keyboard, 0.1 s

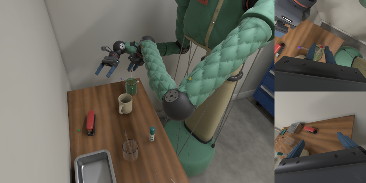R -207 742 936, -48 43 -77, -69 35 63, 110. L -29 733 977, -42 90 8, 78 32 54, 30. Camera 852, 0 69 73, 100 -1 0

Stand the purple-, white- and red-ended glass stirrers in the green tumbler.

L> d10 r14 s3 z15
